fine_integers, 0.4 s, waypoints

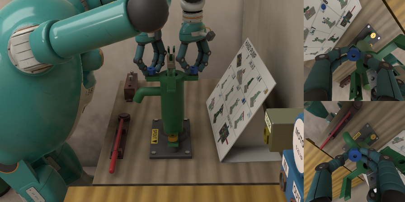R 339 -20 254, 1 1 -100, 65 76 1, 24, tips 0 -21 145, 12 20 146, -12 21 147. L 469 -19 253, 0 1 -100, -77 -64 -1, 24, tips 0 20 145, 12 -21 146, -12 -21 146. Base. Camera 437 -1281 757, -7 90 -44, 100 6 -4
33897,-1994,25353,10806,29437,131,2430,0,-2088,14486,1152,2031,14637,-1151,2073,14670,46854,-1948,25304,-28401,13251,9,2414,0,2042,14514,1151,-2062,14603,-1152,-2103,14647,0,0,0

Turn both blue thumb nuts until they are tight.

33907,-2011,25455,7416,30482,143,3283,0,-2558,14489,1152,2378,14632,-1151,2427,14659,46961,-1928,25298,-29730,9983,-93,3265,0,2416,14524,1152,-2516,14603,-1151,-2543,14651,4,67,4
